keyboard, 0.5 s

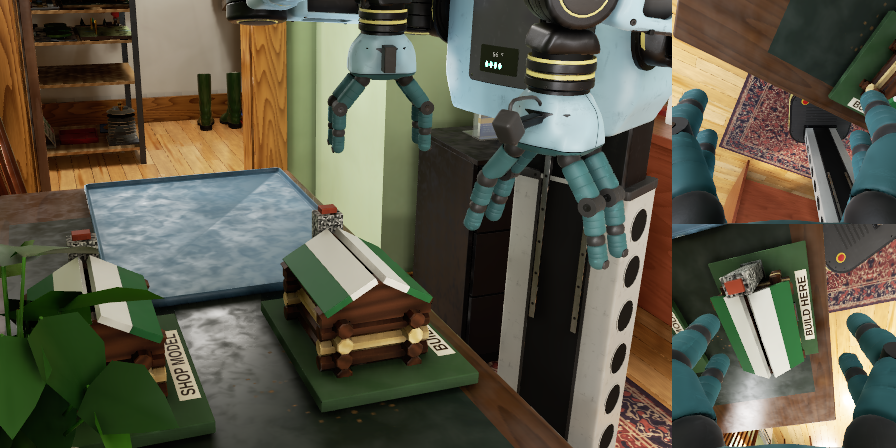R 59 266 1030, 0 100 -1, 99 0 14, 96, tips 19 -57 131, 19 56 132, -19 56 132, -19 -56 132. L 198 272 720, 0 100 0, -72 0 69, 112, tips 19 66 131, 19 -66 131, -19 -66 131, -19 66 131. Base. Camera 527, 0 35 94, 100 -1 0

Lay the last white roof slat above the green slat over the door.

R> a6 f2 w35 e8 z3 L> a1
